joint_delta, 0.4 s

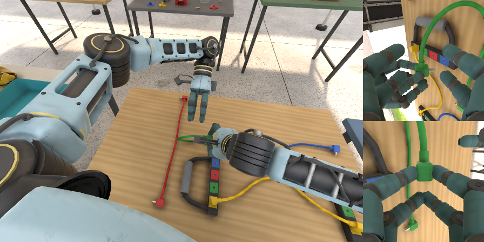R joints 72 21 -90 121 38 -74 81, 413 85 137, 49 39 -78, 76 24 60, 10, tips 18 -12 129, 19 14 131, -19 4 131, -19 -5 130. L joints 91 30 -107 61 -43 109 49, 440 169 168, -71 -27 -65, 63 18 -76, 42, tips 18 29 131, 19 -29 131, -19 -29 131, -19 29 131. Torso joints 714. Base. Camera 120 40 587, 53 31 -79, 51 -86 0

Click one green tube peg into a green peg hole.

R508715523571634576393490t501534476i500449447m500454443r500545447 L539565530638389419309501t500500500i500500500m500500500r500500500 T501 B500500500
